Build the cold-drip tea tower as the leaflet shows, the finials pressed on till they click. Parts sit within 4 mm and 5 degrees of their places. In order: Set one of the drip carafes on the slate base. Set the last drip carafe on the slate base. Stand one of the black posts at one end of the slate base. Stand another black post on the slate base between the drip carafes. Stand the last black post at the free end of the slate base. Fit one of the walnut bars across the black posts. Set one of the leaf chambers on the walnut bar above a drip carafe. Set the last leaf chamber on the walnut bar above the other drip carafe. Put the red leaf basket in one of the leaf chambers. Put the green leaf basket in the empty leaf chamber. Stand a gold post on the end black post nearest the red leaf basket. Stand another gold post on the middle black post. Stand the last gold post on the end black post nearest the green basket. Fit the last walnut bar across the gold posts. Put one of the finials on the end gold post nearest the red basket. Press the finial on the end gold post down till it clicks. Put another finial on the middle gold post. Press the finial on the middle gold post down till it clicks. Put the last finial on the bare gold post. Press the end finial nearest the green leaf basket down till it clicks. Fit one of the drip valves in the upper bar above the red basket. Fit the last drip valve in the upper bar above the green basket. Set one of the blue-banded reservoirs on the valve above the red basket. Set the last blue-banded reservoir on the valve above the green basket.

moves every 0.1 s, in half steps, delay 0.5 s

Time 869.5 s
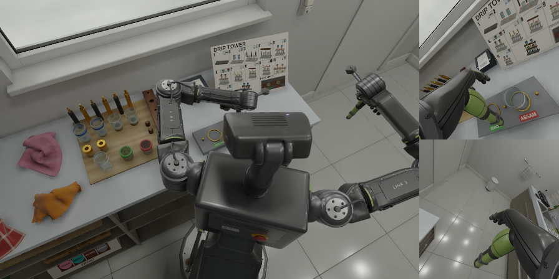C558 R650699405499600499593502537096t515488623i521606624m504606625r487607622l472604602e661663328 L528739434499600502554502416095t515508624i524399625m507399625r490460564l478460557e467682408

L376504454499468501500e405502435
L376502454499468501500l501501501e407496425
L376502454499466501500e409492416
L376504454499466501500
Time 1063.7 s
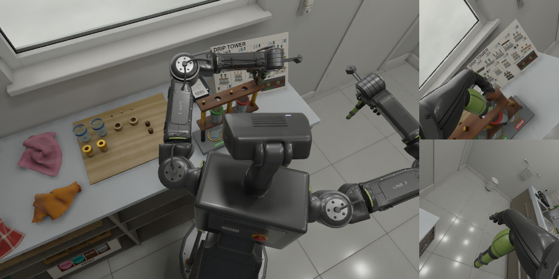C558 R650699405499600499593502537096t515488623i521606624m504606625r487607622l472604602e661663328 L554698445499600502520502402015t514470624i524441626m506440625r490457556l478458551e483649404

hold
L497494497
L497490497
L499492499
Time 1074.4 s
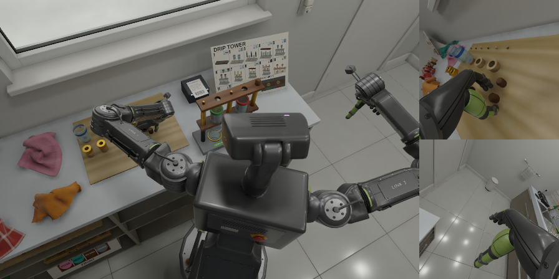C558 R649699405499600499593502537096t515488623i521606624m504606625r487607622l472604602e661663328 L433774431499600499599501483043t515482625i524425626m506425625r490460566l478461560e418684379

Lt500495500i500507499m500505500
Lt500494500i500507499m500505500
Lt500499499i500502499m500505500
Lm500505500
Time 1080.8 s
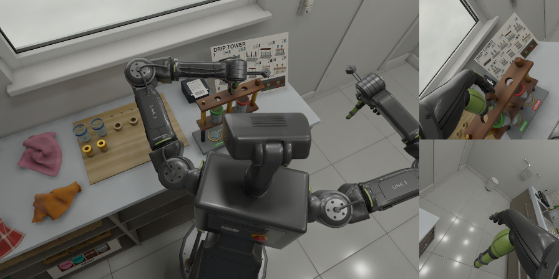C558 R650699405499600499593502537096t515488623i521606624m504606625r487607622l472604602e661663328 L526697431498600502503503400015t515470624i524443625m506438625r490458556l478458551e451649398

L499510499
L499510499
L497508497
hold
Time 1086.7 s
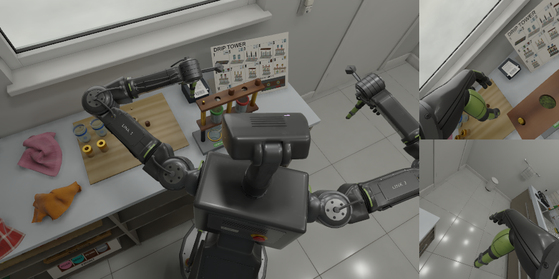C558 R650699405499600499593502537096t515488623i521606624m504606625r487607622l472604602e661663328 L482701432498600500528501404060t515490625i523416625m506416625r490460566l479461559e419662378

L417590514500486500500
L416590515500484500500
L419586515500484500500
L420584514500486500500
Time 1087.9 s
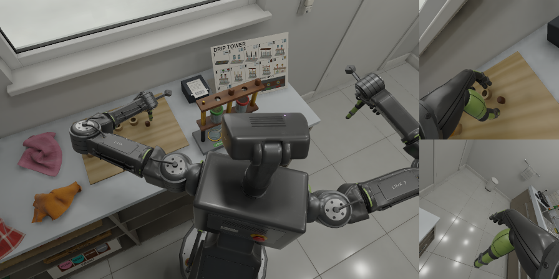C558 R649699405499600499593501537096t515488623i521606624m504606625r487607622l472604602e661662328 L429759442499600498558499418060t515490625i523416625m506416625r490460566l479461559e407680361

hold
hold
L504498499
hold
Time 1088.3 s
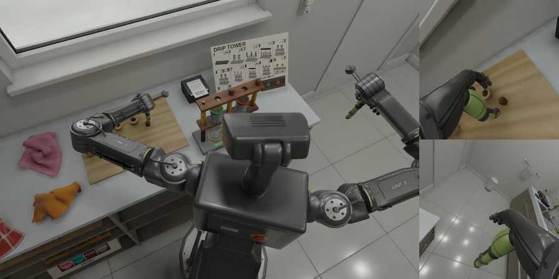C558 R649699405499600499593502537096t515488623i521606624m504606625r487607622l472604602e661663328 L428759442499600498558499419060t515490625i523416625m506416625r490460566l479461559e407680361

hold
L501496499
hold
L501500499t500494500i500505500m500505500
L500520497501502501500
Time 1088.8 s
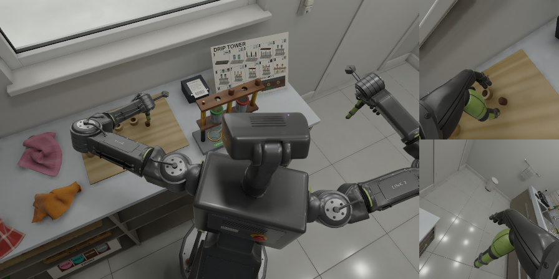C558 R649699405499600499593502537096t515488623i521606624m504606625r487607622l472604602e661663328 L429760442499600498558499419060t515490625i523416625m506416625r490460566l479461559e407680362

L499542496504502502500t500494500i500505500m500505500
L497556494503500500500t500496500i500505500m500505500
L499556496t500496500i500505500m500505500
L500546497t500496500i500505500m500505500
L500532497t500496500i500504500m500505500
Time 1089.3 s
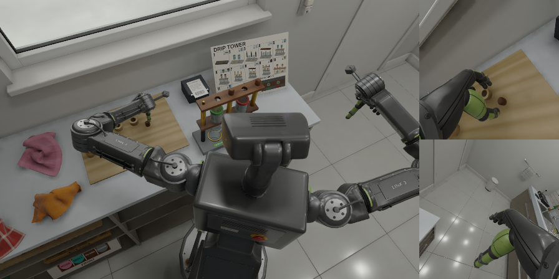C558 R649699405499600499593502537096t515488623i521606624m504606625r487607622l472604602e661663328 L429760443499600498558499419055t515488625i523418625m506418625r490460566l479461559e407680362

L500518497t500495500i500504500m500505500
L500508497t500495500i500504500m500505500
Lt500495500i500504500m500505500
Lt500495500i500504500m500505500
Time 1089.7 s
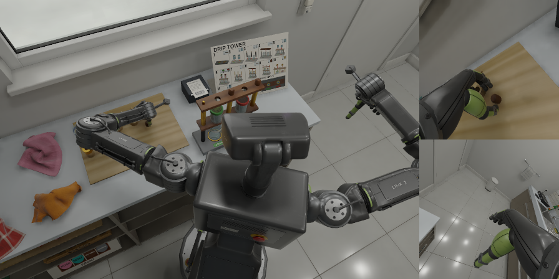C558 R649699405499600499593502537096t515488623i521606624m504606625r487607622l472604602e661663328 L429772442499600500558500418043t515482625i523424625m506425625r490460566l479461559e409682366

Lt500495500i500504500m500505500
Lt500494499i500504500m500505500
Lt500494499i500504500m500505500
Lt500495500i500504500m500505500
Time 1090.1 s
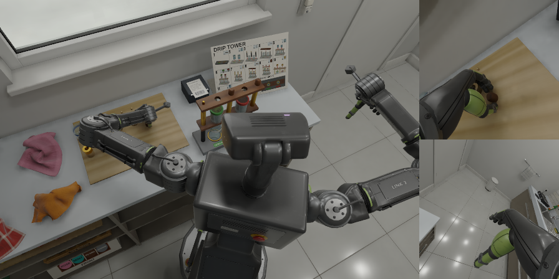C558 R649699405499600499593502537096t515488623i521606624m504606625r487607622l472604602e661663328 L429776442499600500558500418031t515476625i523430625m506431625r490460566l479461559e410683368

Li500504500m500505500
Lt500499500i500501500m500501500
Lt501494498i500502499m500502498r500500499l500500499
Lt501489496i500504498m500504497r500500497l500500497
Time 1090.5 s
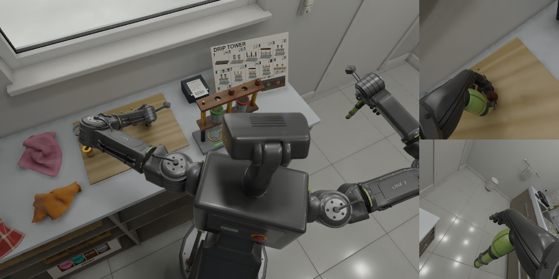C558 R649699405499600499593502537096t515488623i521606624m504606625r487607622l472604602e661663328 L429776442499600500558500418021t515471624i523434625m506437625r490460566l479461559e410683368

Lt501488496i499505498m500505497
Lt501488496i499507498m500506498r500500497
Lt501489497r500500497l501499498
Ll501499498
Lr500500497l501499498
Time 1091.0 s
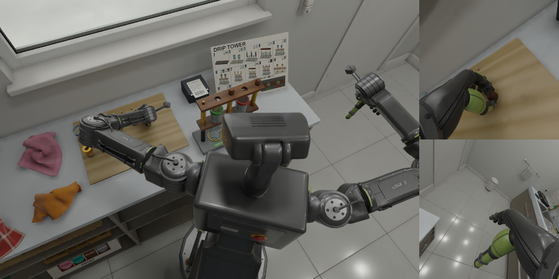C558 R649699405499600499593502537096t515488623i521606624m504606625r487607622l472604602e661663328 L429776442499600500558500418017t515470625i523436625m506439626r490460566l479461559e410683368

Lr500499497l500500498
L501496499
L503484497r500499497l500500498
L507468496500502500500
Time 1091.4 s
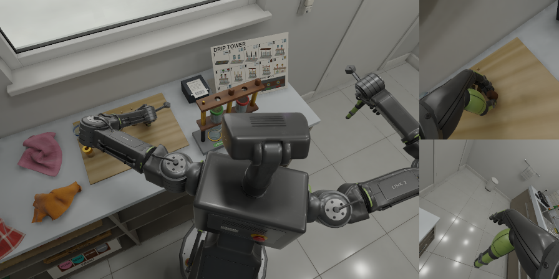C558 R649699405499600499593502537096t515488623i521606624m504606625r487607622l472604602e661663328 L429776442499600500558500418015t515468624i524436625m506440625r490460561l479460556e410683368

L519446491500504500500
L532426487500506500500r500499499l500499499
L552410482500510500500
L566404477500514500500
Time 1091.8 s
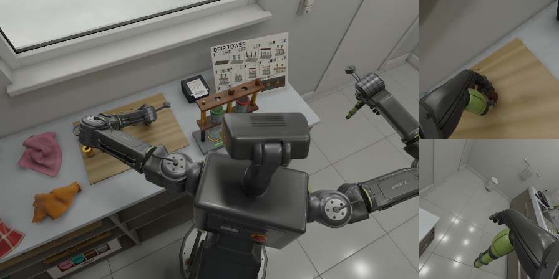C558 R649699405499600499593502537096t515488623i521606624m504606625r487607622l472604602e661663328 L429776442499600500558500418015t515468624i524437625m506440625r490459559l479460554e410683368

L573400473500516500500r500498499l500499499
L575400472499516501500
L578402472499516501500
L579402474500516500500
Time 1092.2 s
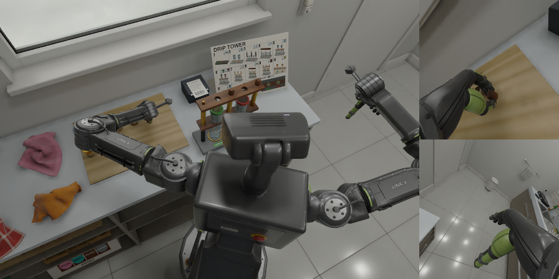C558 R649699405499600499593502537096t515488623i521606624m504606625r487607622l472604602e661663328 L433766441499600500556501417015t515468624i524437625m506440625r490459557l478459552e408681363

L579402474500518500500
L579402471499518499500
L579402471499516499500e520468539
L580402472500516500500e528458548
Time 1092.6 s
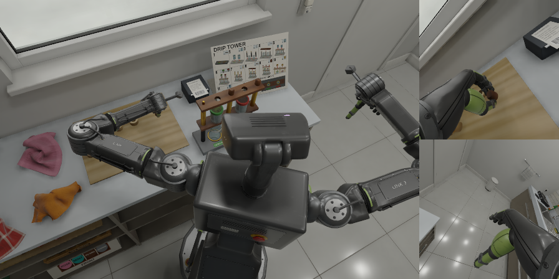C558 R649699405499600499593502537096t515488623i521606624m504606625r487607622l472604602e661663328 L447745435498600500547501412015t515468624i524437625m506440625r490457556l478458551e406679359

L583402472499518501500e536450554
L583406469499518501500e542448554
L583418469499518499500e546446550
L585434471499518499500
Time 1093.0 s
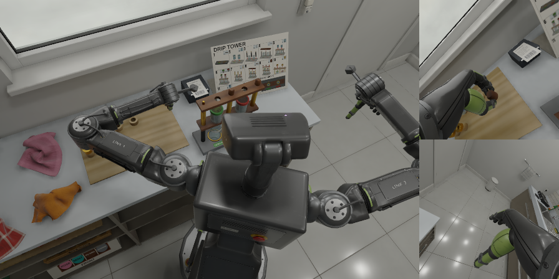C558 R650699405499600499593502537096t515488623i521606624m504606625r487607622l472604602e661663328 L464724430498600501535502406015t515468624i524437625m506440625r490457556l478458551e408676363

L578456472500516500500
L563476477500514500500
L536488486
hold
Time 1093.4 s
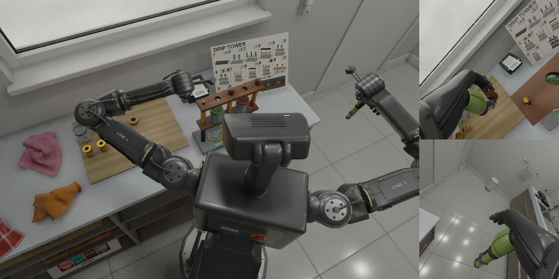C558 R650699405499600499593502537096t515488623i521606624m504606625r487607622l472604602e661663328 L483701423497600502522502402015t515468624i524437625m506440625r490457556l478458551e417663376

L497498497
hold
hold
hold
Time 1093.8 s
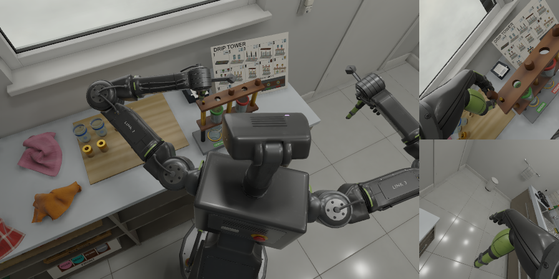C558 R650699405499600499593502537096t515488623i521606624m504606625r487607622l472604602e661663328 L498693418497600502511502401015t515468624i524437625m506440625r490457556l478458551e426656384

hold
hold
hold
L495508494
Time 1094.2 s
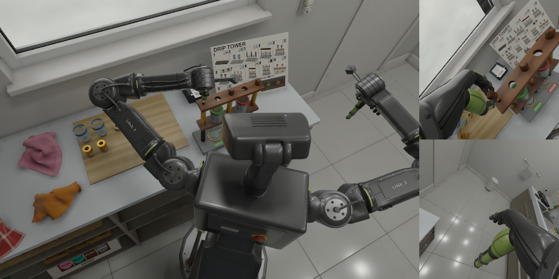C558 R650699405499600499593502537096t515488623i521606624m504606625r487607622l472604602e661663328 L498693418498600502511502401015t515468624i524437625m506440625r490457556l478458551e426656384

L493516493
L493516493
L496512496
L499506496
hold
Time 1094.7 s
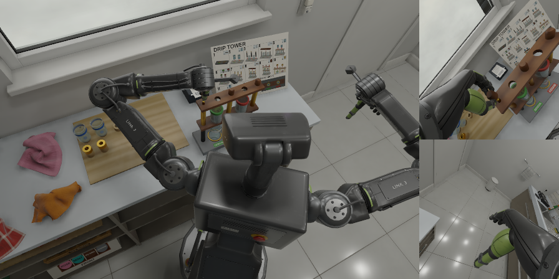C558 R650699405499600499593502537096t515488623i521606624m504606625r487607622l472604602e661663328 L498693418498600502511502401015t515468624i524437625m506440625r490457556l478458551e426656384

hold
L499498499
hold
L500500500
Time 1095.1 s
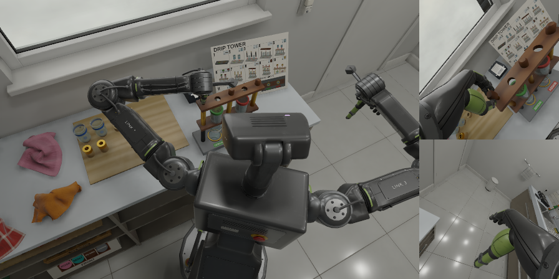C558 R650699405499600499593502537096t515488623i521606624m504606625r487607622l472604602e661663328 L497697417498600502511502401015t515468624i524437625m506440625r490457556l478458551e425658383

hold
L500504497
L500506497
L500506497
L499506499
L499508499
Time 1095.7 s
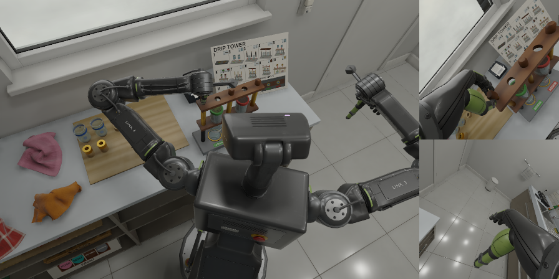C558 R650699405499600499593502537096t515488623i521606624m504606625r487607622l472604602e661663328 L498697417498600502511502401015t515468624i524437625m506440625r490457556l478458551e425658383

L499508499
L500508497
L500508497
L499506499
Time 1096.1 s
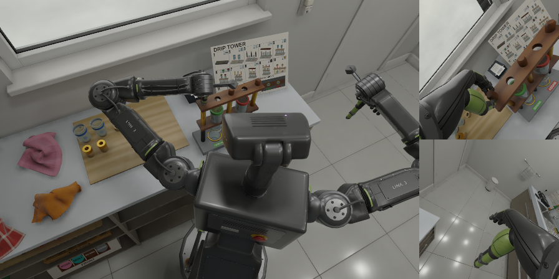C558 R650699405499600499593502537096t515488623i521606624m504606625r487607622l472604602e661663328 L498699417498600502511502401015t515468624i524437625m506440625r490457556l478458551e425659384

L499504499
hold
L499498499
hold
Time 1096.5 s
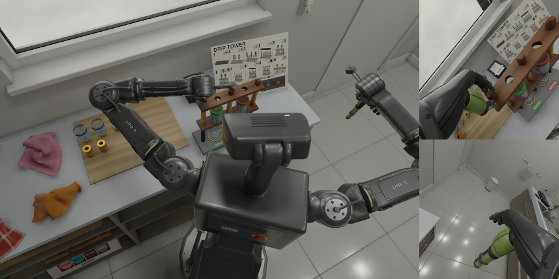C558 R650699405499600499593502537096t515488623i521606624m504606625r487607622l472604602e661663328 L498701417498600502511502401015t515468624i524437625m506440625r490457556l478458551e425660384

hold
hold
hold
hold
L497498497t501490497i499505499m500504499
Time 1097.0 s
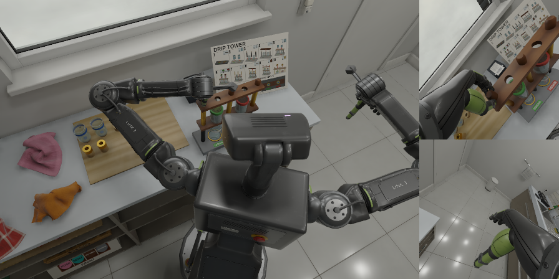C558 R650699405499600499593502537096t515488623i521606624m504606625r487607622l472604602e661663328 L498701417498600502511502401015t515468624i524437625m506440625r490457556l478458551e425660384

L497496497t500496499i500502500m500502500
L500496497t500501500i500499500m500499500
L500494497t500503500i500498500m500498500
L499486499t500505500i500495499m500495499
L499478496t500514500i500486500m500483500r500502504l500502503
L499476490i500489500m500485500l500501503
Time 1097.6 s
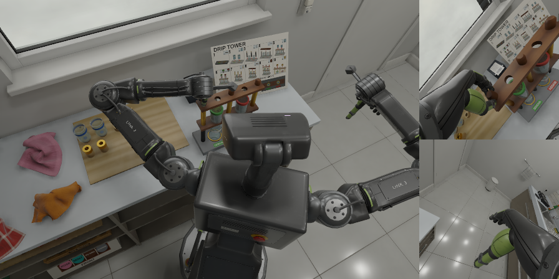C558 R650699405499600499593502537096t515488623i521606624m504606625r487607622l472604602e661663328 L498701417498600502511502401015t515468624i524437625m506440625r490457556l478458551e425660384

L496476484t500509500m500490500r500502507l500501503
L495482474i500499500r500500504l501502504
L493490469r500500504
L494498473l501501503
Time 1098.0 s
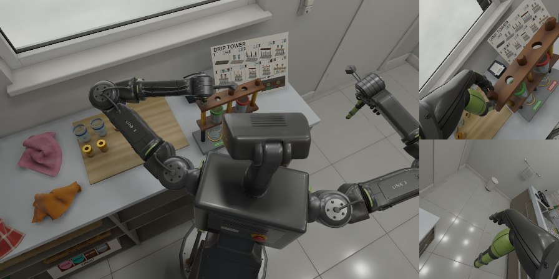C558 R650699405499600499593502537096t515488623i521606624m504606625r487607622l472604602e661663328 L498700417498600502511502401021t515471624i524434625m506437625r490457556l478458551e425659384

L497504479r500500502l501501502
L499510487r500500502l500500502
L497516494l500500502
L497522497r500501501
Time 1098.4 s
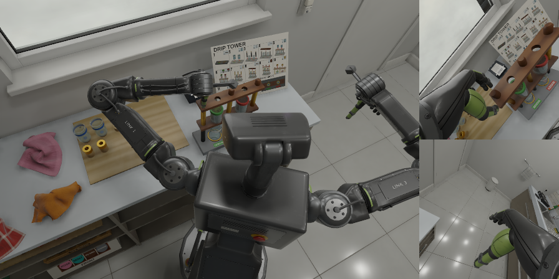C558 R650699405499600499593502537096t515488623i521606624m504606625r487607622l472604602e661663328 L497695414498600502511502401045t515483624i524423625m506423625r490459562l478460555e425658383

L497528497
L496530496
L496534496i500501501
Li500501502
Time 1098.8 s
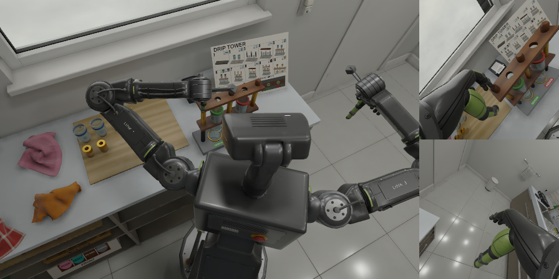C558 R650699405499600499593502537096t515488623i521606624m504606625r487607622l472604602e661663328 L497695410498600503511503401046t515484624i524423625m506423625r490459565l479462558e424658382

hold
L496522496
L496512496i500503502
L497502497
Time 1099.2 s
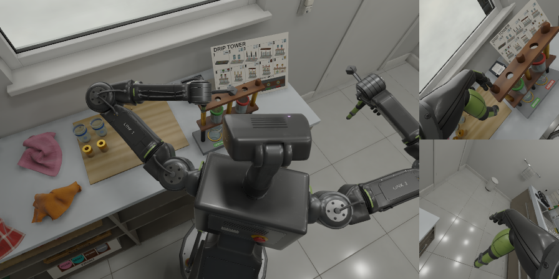C558 R650699404499600499593502537096t515488623i521606624m504606625r487607622l472604602e661663328 L497696410499600506511506401046t515484624i524422624m506423625r490460566l479461559e423659382

L497494497
L497494497i499504500
hold
Li500500499
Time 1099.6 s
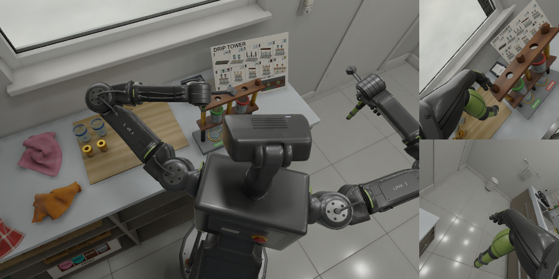C558 R650699404499600499593502537096t515488623i521606624m504606625r487607622l472604602e661663328 L497696410499600507511507401047t515484624i524421625m506423625r490460566l479461559e423659382

Li500498499
L499496499t500504500i501493499m500495500
L490494501t500515500i500483499m500484500
L477492502500496500500i500485500
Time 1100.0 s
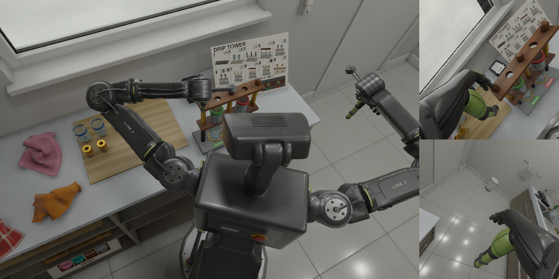C558 R650699405499600499593502537096t515488623i521606624m504606625r487607622l472604602e661663328 L497695410498600502511503401045t515484624i524424627m506423625r490460566l479461559e424658382

L453496505500490500500m500490500
L430506507500486500500e452526451
L406524510500482500500
L389540512500478500500
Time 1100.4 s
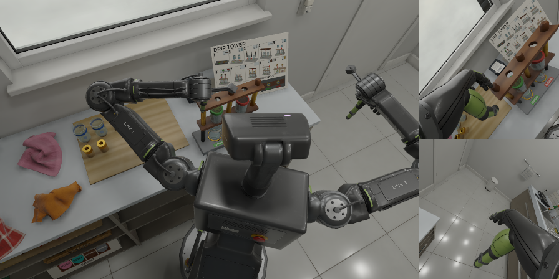C558 R650699405499600499593502537096t515488623i521606624m504606625r487607622l472604602e661663328 L497695410498600502511502401046t515484624i523423626m506422625r490460566l479461559e424658382

L381552509500476500500
L381556506500476500500
L382556505500476500500
L384558504499476501500
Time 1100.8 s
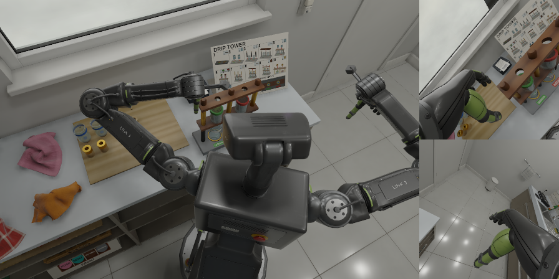C558 R650699405499600499593502537096t515488623i521606624m504606625r487607622l472604602e661663328 L485695411498600501519502402076t515498624i524408626m507408625r490460566l479461559e414664372

L385558500499476501500e485542410
L385558497501474501500e491538413
L384558495501474501500e495532418
L384560492500474500500
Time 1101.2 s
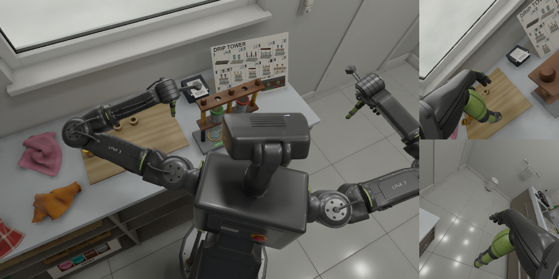C558 R649699405499600499593502537096t515488623i521606624m504606625r487607622l472604602e661663328 L463705414499600500533501406076t515499624i524408626m507408625r490460566l479461559e405675356

L386560488500474500500
L386560485501474501500
L386560483501474501500e506512456
L389560480500474500500e506512468
